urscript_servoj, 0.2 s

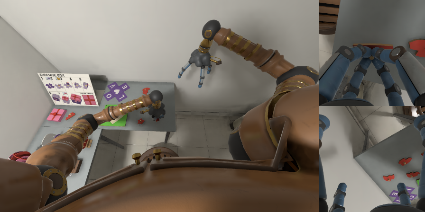R joints 67 79 -85 113 82 -99 -45, 611 -372 1129, 0 0 -100, 0 100 0, 195, tips 0 -110 179, 109 0 179, 0 109 179, -109 0 179. L joints 27 44 -98 112 45 -101 -42, 450 -65 877, 0 0 -100, 59 80 0, 7, tips 0 12 179, 13 0 179, 0 -14 180, -14 0 179. Torso joints 459. Base. Camera 101 -16 1686, 47 -9 -88, -19 -98 0
servoj([1.1723, 1.3733, -1.4751, 1.9802, 1.4248, -1.7344, -0.7845]) # right
rq_move(0) # right
set_thumb([0.000, -0.110, 0.179]) # right
set_index([0.109, 0.000, 0.179]) # right
set_middle([0.000, 0.109, 0.179]) # right
set_ring([-0.109, 0.000, 0.179]) # right
servoj([0.4658, 0.7758, -1.7024, 1.9584, 0.7803, -1.7562, -0.7377]) # left
rq_move(246) # left
set_thumb([0.000, 0.012, 0.179]) # left
set_index([0.013, 0.000, 0.179]) # left
set_middle([0.000, -0.014, 0.180]) # left
set_ring([-0.014, 0.000, 0.179]) # left
set_torso([0.459])
set_base([0.000, 0.000, 0.0000])

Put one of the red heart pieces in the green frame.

servoj([1.1720, 1.3718, -1.4774, 1.9813, 1.4220, -1.7333, -0.7832]) # right
servoj([0.5544, 0.7583, -1.7191, 1.9950, 0.7656, -1.7786, -0.6350]) # left
rq_move(255) # left
set_thumb([0.000, 0.006, 0.176]) # left
set_index([0.006, 0.000, 0.175]) # left
set_middle([0.000, -0.004, 0.175]) # left
set_ring([-0.006, 0.000, 0.174]) # left
set_torso([0.461])
set_base([0.000, 0.000, -0.0002])
